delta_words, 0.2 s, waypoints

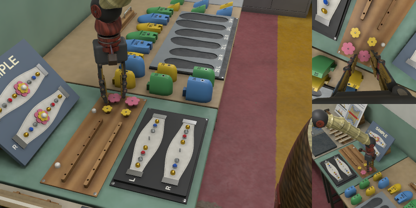R -132 614 842, -1 100 0, -97 -1 -24, 42. Camera 651, 0 62 79, 100 0 0

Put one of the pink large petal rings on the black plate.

R up 1 tipaway 0 close 9
